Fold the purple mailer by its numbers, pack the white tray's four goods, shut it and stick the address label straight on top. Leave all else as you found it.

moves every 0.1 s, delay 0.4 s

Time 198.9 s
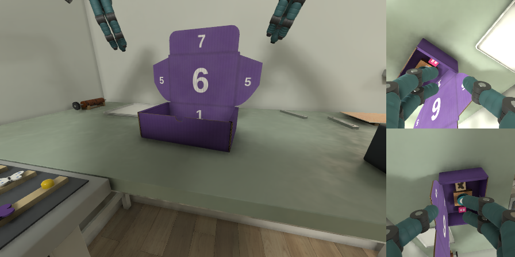C520 R544478342467594510459496409029t500476645i512522646m488523647e595446273 L450481362527596506475501597030t500524646i512476646m488477647e393455305 E517521

R495514505e497503502 L510497516503517498500
R496514503 L520504522503513499500
R496513502 L529513527502509499500
R496513501 L528522522500505500500
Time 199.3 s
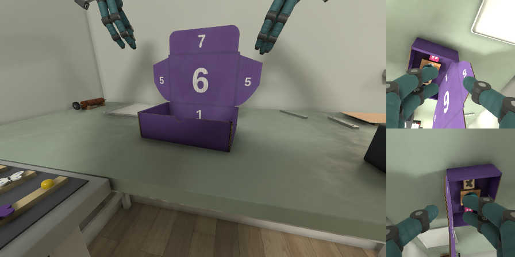C520 R542484351467594510460495408029t500476645i512522646m488523647e587448278 L454479369533595501506497600030t500524646i512476646m488477647e400455310 E517521

R496511501 L522526512499502501500
R497508500 L515527503498502501500
R497505500 L509525498498502500500
R498504501 L506518497498501500500
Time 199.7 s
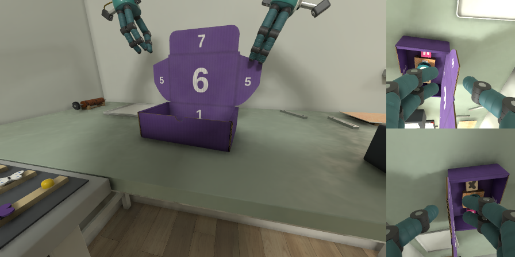C520 R540490353467594510460496408029t500476645i512522646m488523647e586450279 L464483379534594497524494597030t500524646i512477646m488477647e414456316 E517521

R499503501 L503510498
L501505499
L500501500
hold
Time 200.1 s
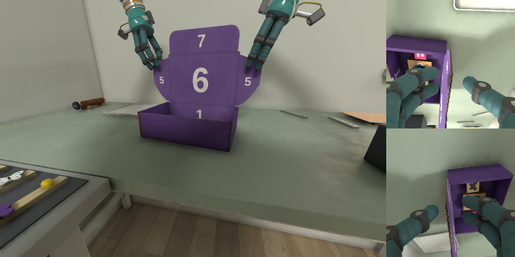C520 R539493353467594510460496408029t500476645i512522646m488523647e586452279 L470494380533594493527497596030t500524646i512477646m488477647e421460319 E517521

hold
Rt500504500i500497500m500495499 Lt500496500i500504500m500505500
Ri500496500 Lt500495500i500505500
Rt500505500m500495500 Lt500495500i500505500m500505500
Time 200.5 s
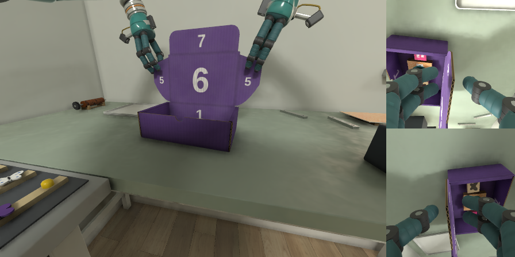C520 R539494353467594510460496408029t500476645i512522646m488523647e586453279 L471495379533594493527498596030t500524646i512477646m488477647e420462319 E517521

Rt500505500i500496500m500496500 Lt500495500i500505500m500505500
Rt500504500i500496500m500496500 Lt500495500i500505500m500505500
Rt500505500i500496500m500495500 Lt500495500i500505500m500505500
Rt500504500i500496500m500496500 Lt500495500i500505500m500506500
Rt500504500i500496500m500496500 Lt500495500i500505500m500506500
